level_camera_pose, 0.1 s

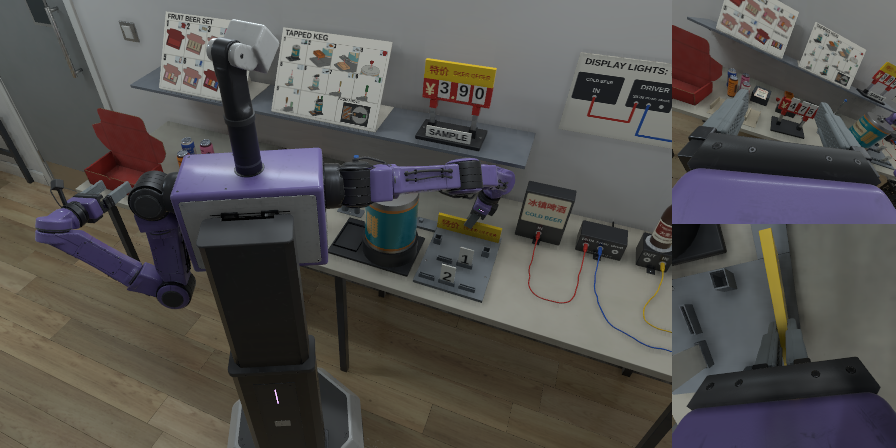R 416 1150 1289, -29 95 14, 42 0 91, 12. L -660 822 1114, 39 7 92, 91 -20 -37, 94. Base. Camera 1977, -3 66 75, 100 4 0
R604788572471595514542500591012 L335705529539507592591480463094 B500500500

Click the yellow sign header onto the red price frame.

R604783572471595514542500591000 L335706529
